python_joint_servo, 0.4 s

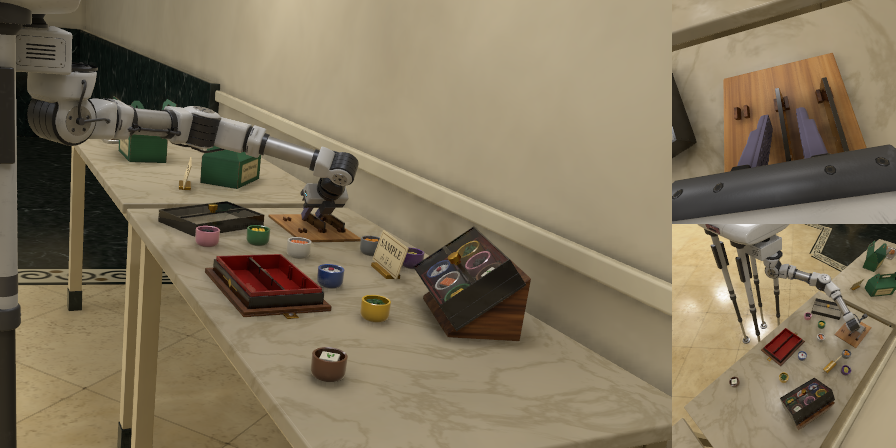R joints -27 86 100 59 127 102 -119, 902 129 34, 3 70 -71, 100 -4 0, 30. Torso joints 609. Base. Camera -16 -1669 543, 47 85 -25, 88 -46 11
arm.servo_j([-0.468, 1.498, 1.738, 1.025, 2.225, 1.786, -2.079])
arm.gripper.move(0.030)
torso.move(0.609)
base.move(0.000, 0.000, 0.000)

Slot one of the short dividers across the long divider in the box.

arm.servo_j([-0.467, 1.498, 1.735, 1.020, 2.220, 1.786, -2.072])
arm.gripper.move(0.000)
